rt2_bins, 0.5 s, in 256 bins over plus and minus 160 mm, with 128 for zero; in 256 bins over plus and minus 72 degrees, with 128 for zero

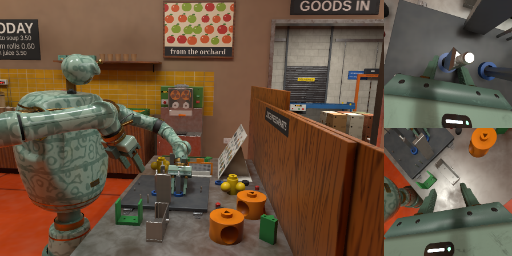R 449 -192 1143, 16 51 -84, 95 -30 0, 58. L 460 193 905, 12 -52 -84, -97 -23 0, 44. Base. Camera 888 -948 1418, -30 94 -17, 95 31 2

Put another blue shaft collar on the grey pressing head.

0 132 119 126 128 128 128 122 128 128 137 129 128 128 120 128 128 128
